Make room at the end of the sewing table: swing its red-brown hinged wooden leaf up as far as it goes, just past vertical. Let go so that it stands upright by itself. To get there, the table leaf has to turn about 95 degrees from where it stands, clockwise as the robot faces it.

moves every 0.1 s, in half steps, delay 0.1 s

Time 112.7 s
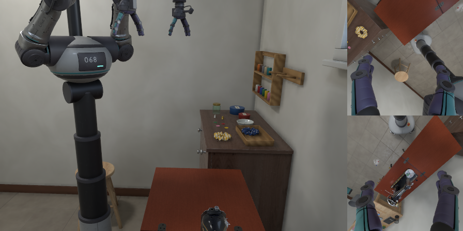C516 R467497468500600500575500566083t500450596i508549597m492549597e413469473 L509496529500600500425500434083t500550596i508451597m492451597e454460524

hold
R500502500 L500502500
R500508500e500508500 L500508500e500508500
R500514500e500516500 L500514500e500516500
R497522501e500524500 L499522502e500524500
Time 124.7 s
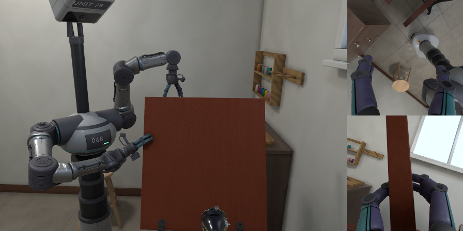C516 R481587471585450515495464407018t500482597i508512594m492512595e398604434 L502564536500600500425500434083t500550596i508451597m492451597e449537530

R496470398536502496500e468496489
R496476398536502496500t500533478i500481491m500481491e469502491
R495484409533502499500e476502494
R496492422527502498500e484496496
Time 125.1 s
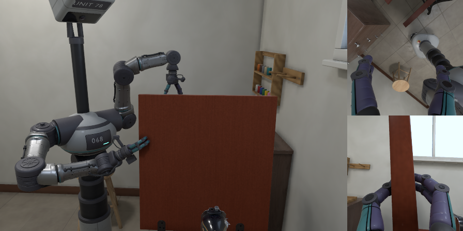C516 R480582449584446500494491401017t500485596i508514595m492514595e391603432 L502564536500600500425500434083t500550596i508451597m492451597e449537530

R497494440520500498500t500531480i500479490m500479490
R498496454516500498500
R498498469512502498500
R499498478509502499500
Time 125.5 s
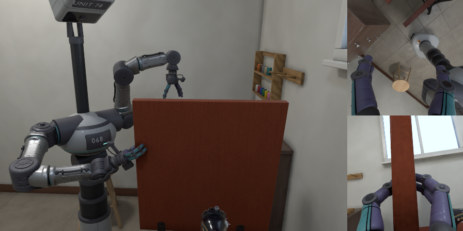C516 R479581436584446491495508400018t500485596i508514595m492514595e388603431 L502564536500600500425500434083t500550596i508451597m492451597e449537530

R499498478t500533479i500481491m500481491
Rt500535477i500484493m500484493
hold
hold
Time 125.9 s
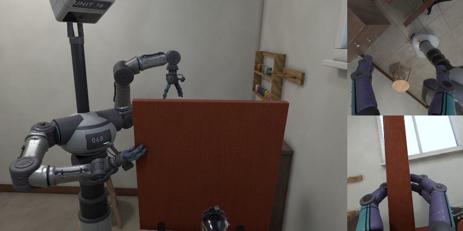C516 R479581435583446490495511401018t500481597i508510594m492510594e388603431 L502564537500600500425500434083t500550596i508451597m492451597e449537530

R498502484t500522492i500493497m500492497
Rt500499500i500499500m500499500
Ri500501500m500501500
hold
Rt500505499i500503500m500503500
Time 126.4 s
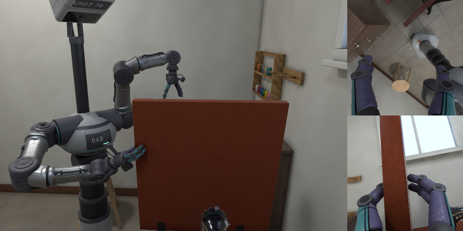C516 R479581433583446489494511401024t500473597i508509594m492509594e388603431 L502564536500600500425500434083t500550596i508451597m492451597e449537530

R500502496
Rt500504499i500506501m500506501
R501502498t500502499i500512502m500512502
Ri500512502m500512502
